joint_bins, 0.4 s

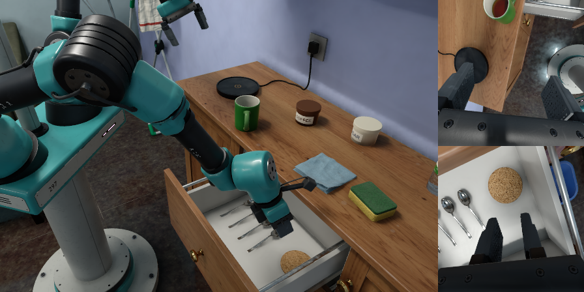R joints -5 61 97 -91 16 54, 765 -104 178, 39 7 -92, 53 -83 16, 28. L joints 2 -4 130 145 -31 -25, 412 250 515, 43 -1 -90, -64 -70 -30, 94. Camera 767 -673 831, -22 77 -60, 96 27 0

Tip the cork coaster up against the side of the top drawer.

133 165 87 130 126 92 77 128 128 128 128 128 128 255
